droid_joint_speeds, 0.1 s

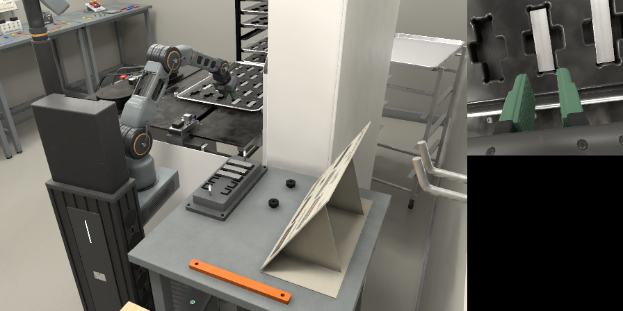R joints 12 35 81 6 32 -10, 676 -121 973, 53 -5 -85, -11 -99 0, 27. Torso joints 448. Base. Camera -981 -821 1660, 80 34 -49, 37 -93 -3

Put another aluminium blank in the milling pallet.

[-0.01, 0.35, -0.48, -0.04, 0.14, 0.05, 0.72, -0.001, 0.000, 0.000, 0.00]
